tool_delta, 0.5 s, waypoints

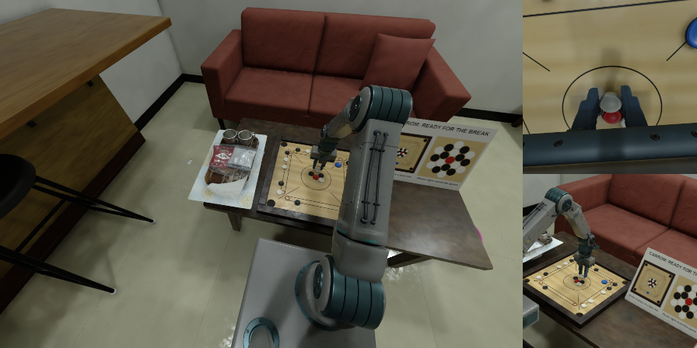R 287 738 568, 0 100 0, 97 0 -23, 27. Base. Camera 1266, 0 82 58, 100 0 0

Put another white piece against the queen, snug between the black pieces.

R495500518500500500511 B500500500
